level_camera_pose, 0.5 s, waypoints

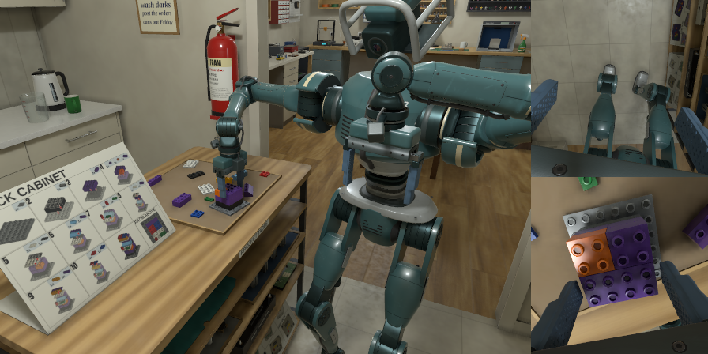R -116 538 1045, -1 100 0, 61 0 79, 73. L 204 311 606, 0 100 0, -77 0 64, 110. Base. Camera 613, -1 43 90, 100 1 0
R471634511499600500561500579073 L551578402500600500423500564110 B500500500

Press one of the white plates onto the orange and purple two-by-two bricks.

R465621522500600500554500584073
